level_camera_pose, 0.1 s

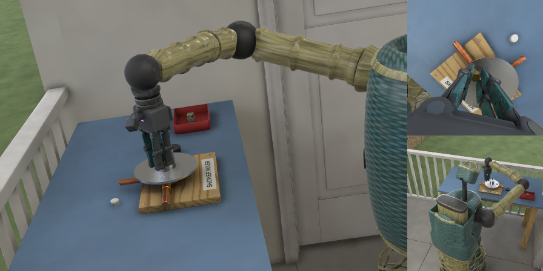R -198 591 1261, 0 100 0, -62 0 79, 16. Base. Camera 702, -6 39 92, 99 15 0
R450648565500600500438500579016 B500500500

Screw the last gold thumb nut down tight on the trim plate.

R451651565500600500439500579000
